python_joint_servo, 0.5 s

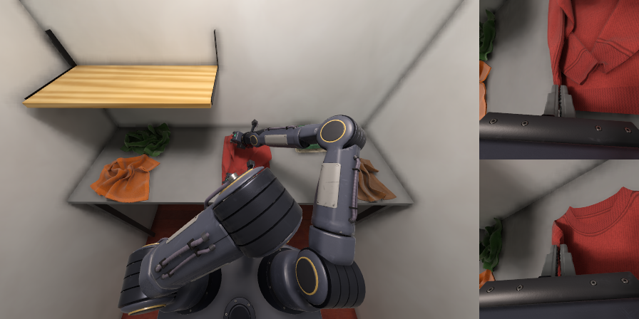R joints 1 59 20 83 -33 4 36, 655 34 849, 54 55 -63, 10 -79 -60, 4. L joints -77 63 -39 116 -47 34 74, 415 50 838, 54 46 -70, -10 -79 -60, 2. Torso joints 462. Base. Head 0 52. Camera 48 -1 1469, 61 0 -79, 0 -100 0
right.servo_j([0.016, 1.035, 0.351, 1.452, -0.572, 0.068, 0.624])
right.gripper.move(0.004)
left.servo_j([-1.351, 1.104, -0.678, 2.027, -0.821, 0.585, 1.287])
left.gripper.move(0.002)
torso.move(0.462)
base.move(0.000, 0.000, 0.000)
head.move(0.000, 0.908)

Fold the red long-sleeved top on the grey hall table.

right.servo_j([0.192, 1.124, 0.523, 1.466, -0.616, 0.011, 0.546])
right.gripper.move(0.006)
left.servo_j([-1.355, 1.199, -0.644, 1.960, -0.799, 0.688, 1.267])
left.gripper.move(0.000)
head.move(0.002, 0.906)
